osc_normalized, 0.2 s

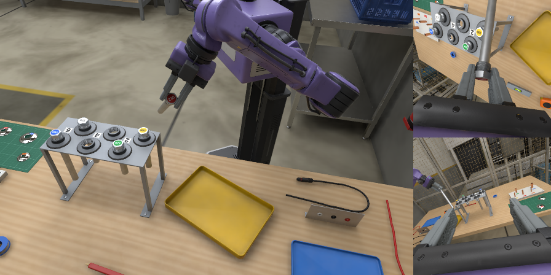R 453 -348 441, 54 84 -7, 82 -55 -18, 94. L 461 406 390, 46 -15 -87, -74 48 -48, 26. Camera 608 949 780, -30 -67 -68, -92 38 3

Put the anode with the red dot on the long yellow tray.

[0.000, 0.000, 0.000, 0.000, 0.000, 0.000, -1.00, -0.150, 0.130, -0.205, -0.172, 0.084, 0.105, 1.00]
